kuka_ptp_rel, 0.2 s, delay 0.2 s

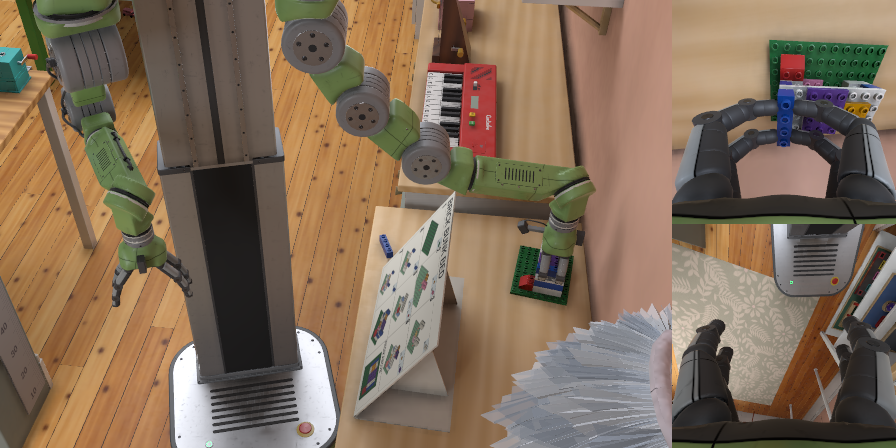R joints -16 -62 26 129 37 -113 -37, 158 -165 876, 1 -1 -100, 0 100 -1, 126, tips 18 -74 147, 18 74 147, -18 74 147, -18 -74 147. L joints 77 31 4 48 149 99 46, 190 700 791, 0 -1 -100, -89 45 0, 11, tips 19 14 130, 18 -12 130, -18 -13 130, -18 14 130. Torso joints 796. Base. Camera 1345 41 2109, -72 11 -68, 17 99 -2

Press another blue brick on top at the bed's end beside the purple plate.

L: PTP_REL {A1 0.02, A2 0.38, A3 -0.38, A4 -0.55, A5 0.31, A6 -0.73, A7 0.30}
L: GRIP(0.0)
